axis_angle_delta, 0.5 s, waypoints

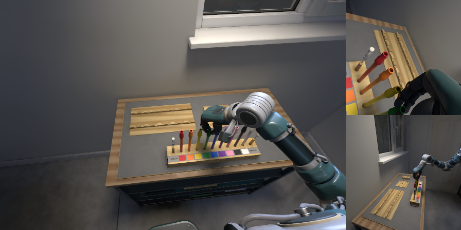R 414 -211 211, 0 -9 -100, 80 59 -5, 4, tips 15 36 124, 23 56 125, 6 55 125, -10 43 56, -22 42 51. Base. Head -10 52. Camera 126 -18 716, 61 -11 -79, -17 -98 0

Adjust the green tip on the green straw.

position: 0.1 0.0 -0.2; rotation: -0.24 0.64 -0.72 0.1; gripper: 0.7; thumb: 0.0 -0.1 0.0; index: 0.0 0.1 0.0; middle: 0.0 0.1 0.0; ring: -0.1 0.0 0.0; little: 0.0 0.0 0.0
base: 0.0 0.0 0.0
